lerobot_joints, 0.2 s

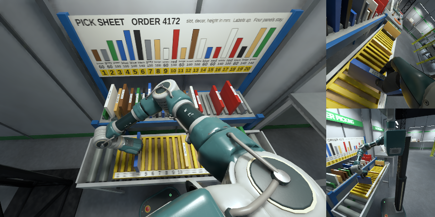R joints 73 7 -113 87 -94 100 20, 389 -5 922, 0 -1 -100, -40 -92 1, 3, tips 15 36 124, 16 62 125, 7 45 62, -10 43 56, -22 41 51. Torso joints 865. Base. Head -26 52. Camera 122 -34 1579, 55 -27 -79, -44 -90 0
{"j1.pos": 73.2, "j2.pos": 6.6, "j3.pos": -113.4, "j4.pos": 86.8, "j5.pos": -94.3, "j6.pos": 100.1, "j7.pos": 19.5, "grip.pos": 3, "thumb_x.pos": 15.5, "thumb_y.pos": 35.7, "thumb_z.pos": 123.8, "index_x.pos": 15.9, "index_y.pos": 61.7, "index_z.pos": 125.2, "middle_x.pos": 6.8, "middle_y.pos": 45.3, "middle_z.pos": 62.2, "ring_x.pos": -10.3, "ring_y.pos": 42.9, "ring_z.pos": 55.8, "little_x.pos": -21.8, "little_y.pos": 41.5, "little_z.pos": 50.9, "t1.pos": 864.6, "forward.pos": 0.0, "left.pos": 0.0, "turn_left.pos": 0.0, "pan.pos": -26.1, "tilt.pos": 52.1}

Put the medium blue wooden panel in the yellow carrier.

{"j1.pos": 72.5, "j2.pos": 5.3, "j3.pos": -113.8, "j4.pos": 84.4, "j5.pos": -94.0, "j6.pos": 100.7, "j7.pos": 18.6, "grip.pos": 0, "thumb_x.pos": 20.3, "thumb_y.pos": 70.9, "thumb_z.pos": 104.5, "index_x.pos": 23.4, "index_y.pos": 24.2, "index_z.pos": 104.3, "middle_x.pos": 6.8, "middle_y.pos": 45.4, "middle_z.pos": 62.2, "ring_x.pos": -10.1, "ring_y.pos": 42.4, "ring_z.pos": 55.8, "little_x.pos": -21.3, "little_y.pos": 41.1, "little_z.pos": 51.7, "t1.pos": 864.6, "forward.pos": 0.0, "left.pos": 0.0, "turn_left.pos": 0.0, "pan.pos": -25.9, "tilt.pos": 52.0}
